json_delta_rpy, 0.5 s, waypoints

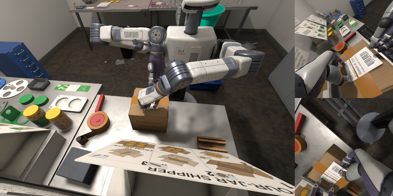R 412 -191 181, 87 1 -50, -50 -7 -87, 14, tips 15 33 124, 21 62 125, 4 61 125, -13 62 121, -27 64 110. L 542 -184 164, 0 0 -100, -4 100 0, 21, tips 18 -21 125, 15 -72 126, 7 -43 74, -10 -40 66, -21 -39 59. Base. Camera 882 -111 635, -63 -14 -76, -16 99 -5

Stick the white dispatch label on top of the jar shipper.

{"right": {"position": {"x": -0.1, "y": -0.8, "z": -0.5}, "rotation": {"roll": 0.1, "pitch": 0.2, "yaw": 0.0}, "thumb": {"thumb_x": 0.1, "thumb_y": 0.3, "thumb_z": 0.1}, "index": {"index_x": -0.2, "index_y": -0.1, "index_z": -0.1}, "middle": {"middle_x": -0.2, "middle_y": 0.0, "middle_z": -0.2}, "ring": {"ring_x": 0.0, "ring_y": 0.1, "ring_z": 0.0}, "little": {"little_x": -0.1, "little_y": 0.0, "little_z": 0.0}}, "left": {"position": {"x": 2.9, "y": 0.8, "z": -7.5}, "rotation": {"roll": 0.0, "pitch": -0.1, "yaw": -0.1}, "grip": 0.23, "thumb": {"thumb_x": -8.3, "thumb_y": 0.6, "thumb_z": -1.0}, "index": {"index_x": -0.4, "index_y": -0.7, "index_z": 0.4}, "middle": {"middle_x": 0.0, "middle_y": 0.0, "middle_z": 0.1}, "ring": {"ring_x": 0.0, "ring_y": 0.0, "ring_z": 0.1}, "little": {"little_x": 0.3, "little_y": 0.1, "little_z": 0.1}}, "base": {"forward": 0.0, "left": 0.1, "turn_left": 0.0}}
